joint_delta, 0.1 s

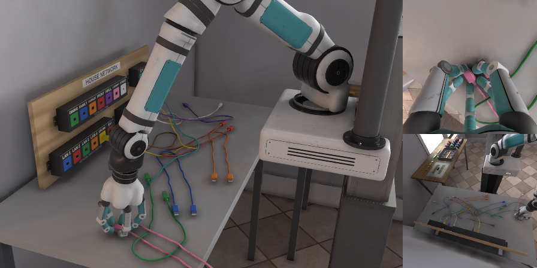R joints -41 47 107 -21 22 -109, 480 324 20, 17 -3 -98, -97 18 -17, 30, tips 0 -23 147, 21 -8 146, 13 19 146, -13 19 146, -22 -7 147. Torso joints 731. Base. Camera -9 1155 707, 29 -86 -41, -94 -33 3

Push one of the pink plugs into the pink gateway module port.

R499502500498498503501t500500500i500500500m500500500r500501500l500500500 B500500500
